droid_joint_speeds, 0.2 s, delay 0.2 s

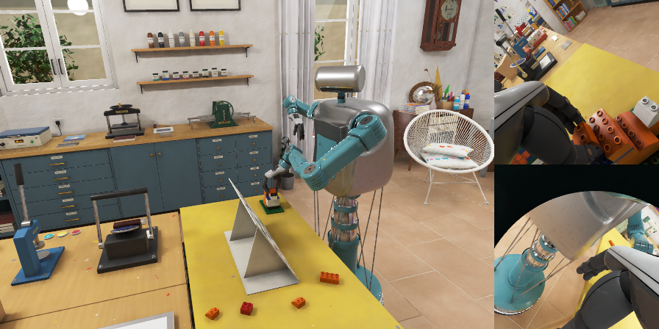R joints -54 41 89 136 129 -115 -74, 102 -398 290, 1 0 -100, 0 100 0, 96, tips 15 -12 123, 21 106 124, 4 106 125. L joints 61 6 -89 108 17 -99 91, 392 -64 112, 2 -3 -100, -100 5 -2, 27, tips 16 -25 124, 21 -66 126, 4 -67 125. Torso joints 336. Base. Camera 853 1319 756, -22 -92 -33, -97 25 -5

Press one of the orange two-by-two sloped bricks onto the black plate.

[0.00, 0.00, 0.00, 0.00, 0.00, 0.00, 0.00, 0.00, 0.000, 0.000, 0.000, 0.000, 0.000, 0.000, 0.000, 0.000, 0.000, -0.01, 0.01, -0.01, -0.02, -0.02, 0.02, 0.00, 0.88, 0.000, 0.000, 0.000, 0.000, 0.000, 0.000, 0.000, 0.000, 0.000, 0.000, 0.000, 0.000, 0.00]
